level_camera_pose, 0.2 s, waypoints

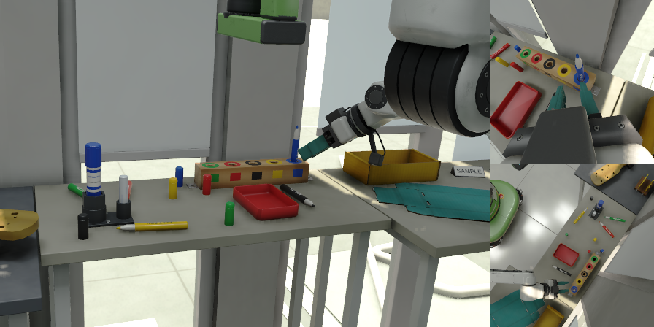R 164 337 1202, -67 64 38, 52 4 85, 30. Camera 420, 2 30 95, 100 -7 0
R541584551433564538552504585030

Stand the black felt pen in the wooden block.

R539586543444572542564505576034
